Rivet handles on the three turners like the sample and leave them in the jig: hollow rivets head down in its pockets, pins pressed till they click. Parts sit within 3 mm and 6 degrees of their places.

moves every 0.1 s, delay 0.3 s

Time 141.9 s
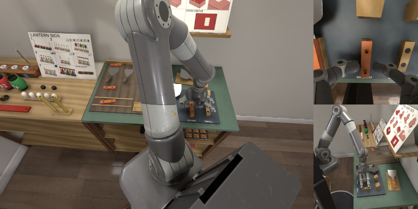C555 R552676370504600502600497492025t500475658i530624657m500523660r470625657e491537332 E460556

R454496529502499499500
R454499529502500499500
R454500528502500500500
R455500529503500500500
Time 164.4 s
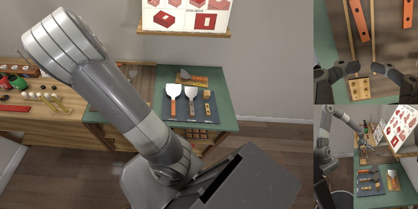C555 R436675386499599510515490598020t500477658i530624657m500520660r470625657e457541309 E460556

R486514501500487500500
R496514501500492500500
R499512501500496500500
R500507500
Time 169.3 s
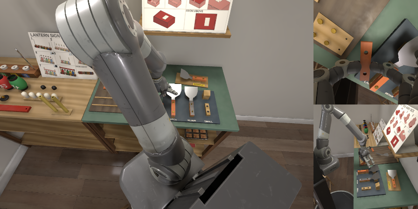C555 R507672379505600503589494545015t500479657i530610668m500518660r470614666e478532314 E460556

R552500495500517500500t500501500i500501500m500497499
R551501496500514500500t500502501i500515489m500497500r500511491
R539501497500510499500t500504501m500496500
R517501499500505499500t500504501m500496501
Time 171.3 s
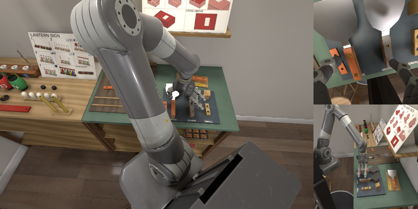C555 R534668375507600506591496458111t500432676i530625657m500566678r470624657e474536318 E460556

R484500499502517498500
R483501499502517498500
R483500499502518498500
R484500499502518499500
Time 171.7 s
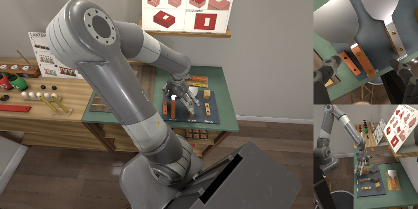C555 R526668374512599507573496432111t500432676i530625657m500566678r470624657e461541314 E460556

R483500500502517498500
R482501499502517498500
R481501499501517498500
R483503499501517498500
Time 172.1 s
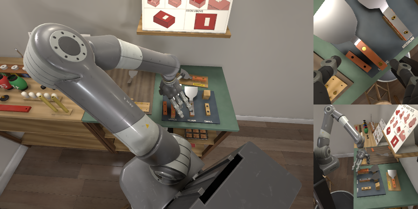C555 R520668374516599507554497416111t500432676i530625657m500566678r470624657e447550309 E460556

R486504500501517497500
R490505500501517497500
R494507500501517498500
R497509500500516498500
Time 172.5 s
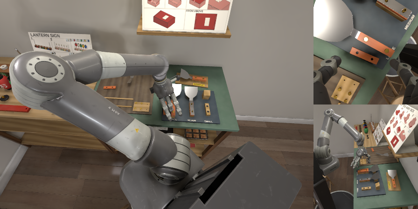C555 R512669373521598504530498405111t500432676i530625657m500566678r470624657e434562305 E460556

R499511500500513498500
R500511501501509499500
hold
hold
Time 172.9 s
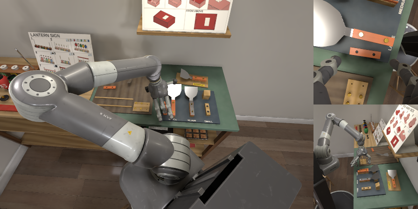C555 R509672373526597499505498400111t500432676i530625657m500566678r470624657e428573306 E460556

R500500499
hold
hold
hold
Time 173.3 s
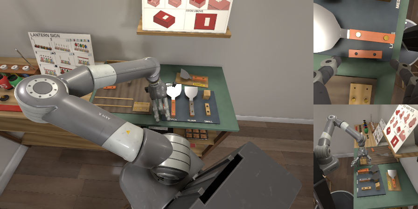C555 R509674373526597499499499400111t500432676i530625657m500566678r470624657e427575307 E460556

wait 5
R502508500
R504516500499501500500
R506519500
R506518501
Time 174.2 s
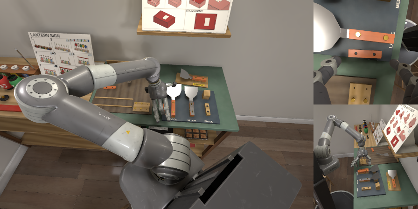C555 R509675373526597499499499400111t500432676i530625657m500566678r470624657e427575308 E460556

R505515500
R502511499
R501506499
hold
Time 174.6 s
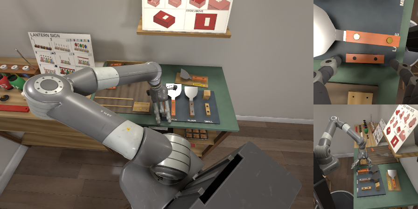C555 R512683373526597497498498400111t500432676i530625657m500566678r470624657e427579313 E460556

Rt500508500m500495500
Rm500494500
hold
Rt500506501m500494501
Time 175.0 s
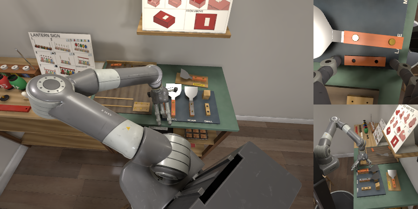C555 R512684373526597499499499400112t500431676i530625657m500566678r470624657e427580313 E460556

Rm500493501
Rt500501501
hold
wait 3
Rt500504500m500497500
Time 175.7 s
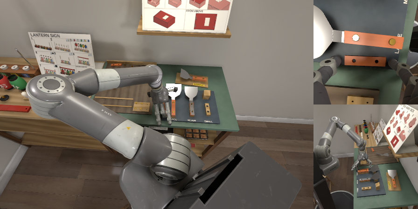C555 R512684373526597499499499400109t500431675i530625657m500563678r470624657e427580313 E460556

Rt500507501i500494505m500493501r500497503
Ri500493506r500494505
Ri500493506r500492506
Ri500492506r500493505
Ri500492506m500493500r500492506
Ri500493505r500492505
R501503500499500502500i500494504m500493500r500492505
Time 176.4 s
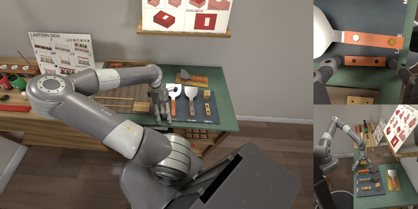C555 R512684374526597499499499400107t500432676i530618663m500562678r470617663e427580313 E460556

R502502499499500505500
R502501499499500507500t500507500i500497502m500493500r500497502
R501500499499500508500t500508500i500497502
R501500500499500506500m500495500
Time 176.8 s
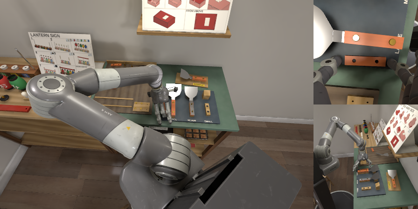C555 R512684374524597499499499400105t500432676i530609669m500560678r470608669e429577315 E460556

R501500500499500503500t500507500m500495500r500499501
Rt500506500
Rt500506500m500495500
Rt500506500m500494500
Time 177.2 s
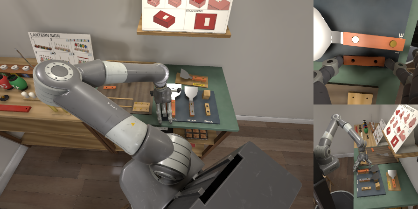C555 R513684373514599499499499400094t500437676i530606671m500554678r470606671e434572319 E460556

hold
Rt500506501m500494500
hold
hold
R499496500
